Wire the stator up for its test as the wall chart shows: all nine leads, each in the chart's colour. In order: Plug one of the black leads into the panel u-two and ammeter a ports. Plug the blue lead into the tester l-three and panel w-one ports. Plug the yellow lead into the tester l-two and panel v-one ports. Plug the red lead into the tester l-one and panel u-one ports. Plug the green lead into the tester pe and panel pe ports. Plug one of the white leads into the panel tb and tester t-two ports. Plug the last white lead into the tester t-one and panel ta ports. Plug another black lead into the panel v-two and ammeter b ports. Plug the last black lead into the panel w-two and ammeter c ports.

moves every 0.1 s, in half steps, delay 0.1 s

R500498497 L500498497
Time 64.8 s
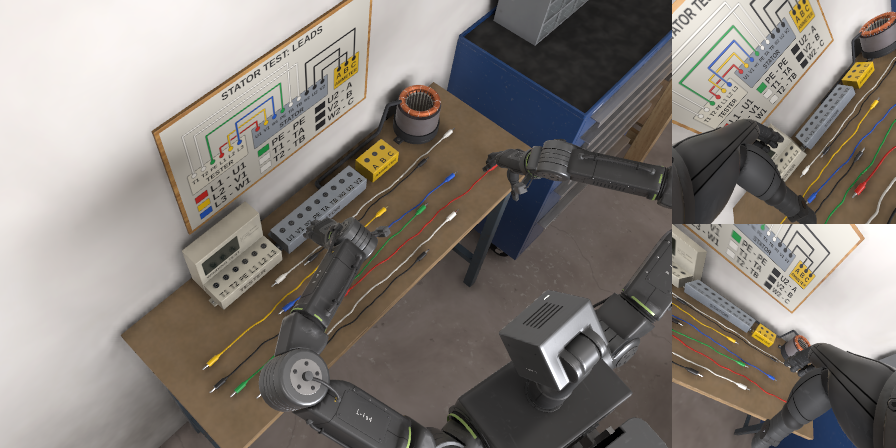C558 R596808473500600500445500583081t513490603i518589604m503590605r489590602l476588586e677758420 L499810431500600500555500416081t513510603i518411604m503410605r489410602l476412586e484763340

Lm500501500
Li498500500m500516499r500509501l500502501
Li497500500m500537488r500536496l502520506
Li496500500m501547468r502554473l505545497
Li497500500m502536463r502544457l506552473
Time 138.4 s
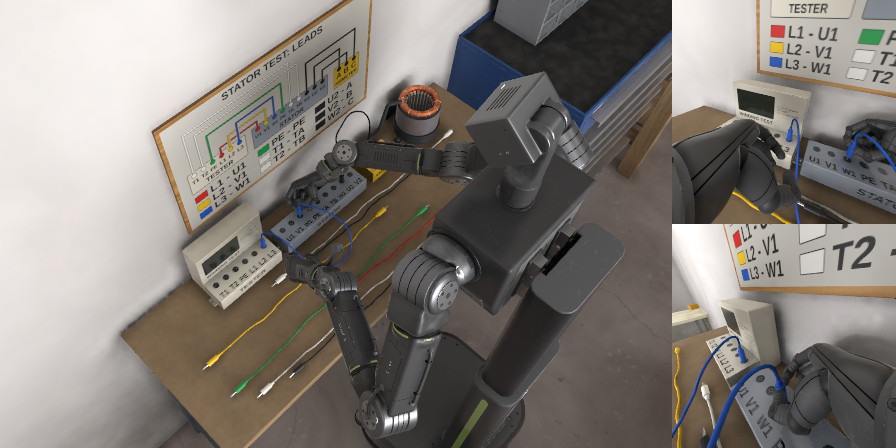C558 R477864489482570431403500526002t516528591i517548592m506538553r492536547l481535543e577818493 L480855451505569572600501492009t515476590i515446592m505463562r492466556l482468550e528826346

R504512499t502517490i502485490
R504514499t502519489i502484489
R502514499t502521486i504482487
R504514499t502523484i505480485
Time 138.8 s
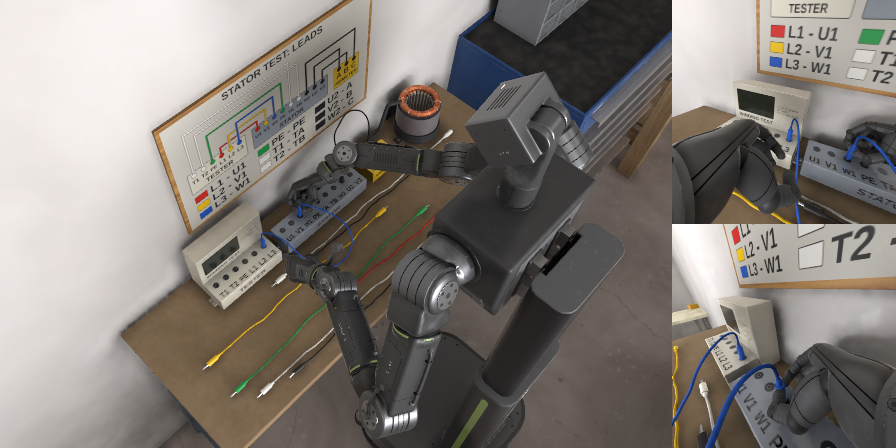C558 R477866489482570431403500526002t518528591i515548592m506538553r492536547l481535543e577818493 L480855451505569572600501492009t515476590i515446592m505463562r492466556l482468550e528826346

R504514499t502525482i505479483
R504518499
R504520499
R506522498
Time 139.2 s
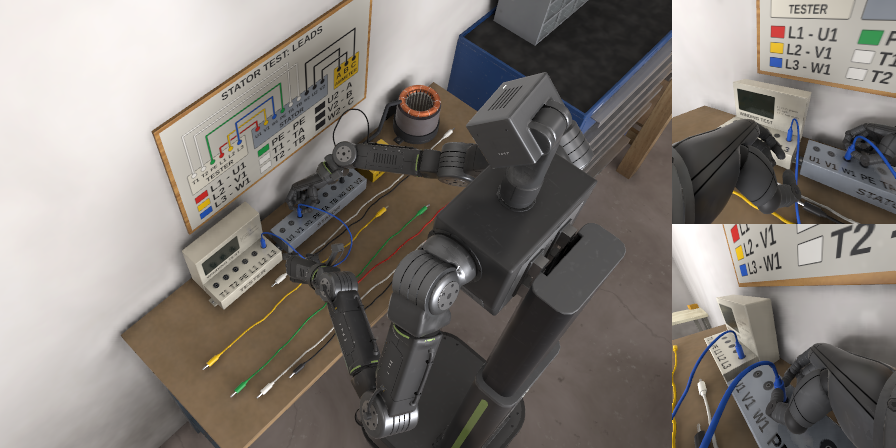C558 R477867489481569431403500526002t519529591i515548591m506538553r492536547l481535543e575818492 L481855451505569572600501492009t515476590i515446592m505463562r492466556l482468550e528826346

R505518496
hold
hold
hold
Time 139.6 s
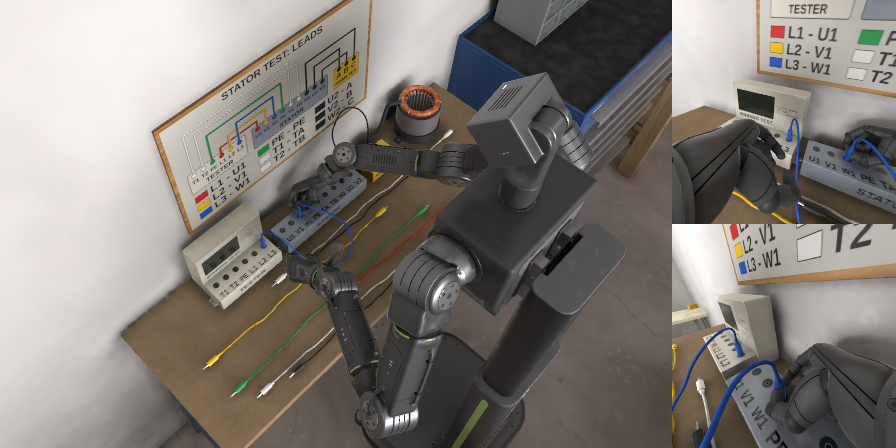C558 R477868489481569431403500526002t520529591i515548591m506538553r492536547l481535543e575818492 L481855451505569572600501492009t515476590i515446592m505463562r492466556l482468550e527826346

Rt499524482
hold
R505508496t499515491i503487492 L496500495496502501500
R504502499t500501500i500498500 L485502484489506506500
R503498500t500499500i500501500 L475502474482510509500
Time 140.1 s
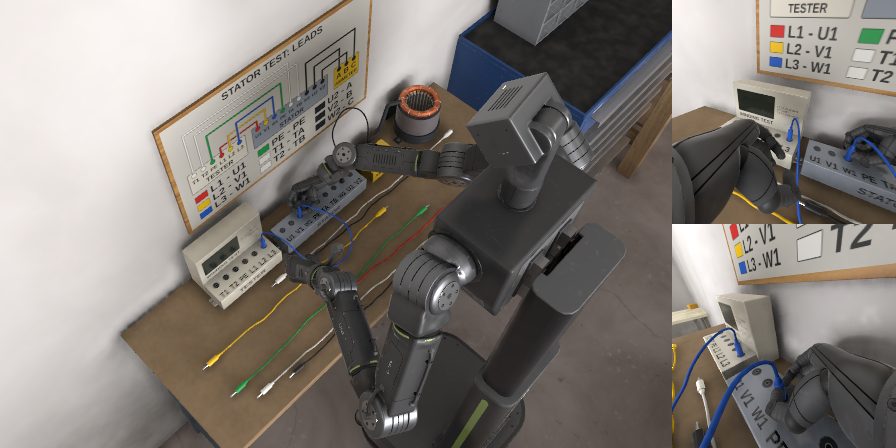C558 R477868489481569431403500526002t520529591i515548591m506538553r492536547l481535543e575818492 L481855451506570571600501492009t515476590i515446592m505463562r492466556l482468550e527826346

R502496499t500498500 L471504469479510512500
Rt500498500i500503500 L473504468477510513500
Rt500497500i500503500 L473504468475510514500e453468481
R505488504t500496500i499504500 L473504468475512514500e450466481
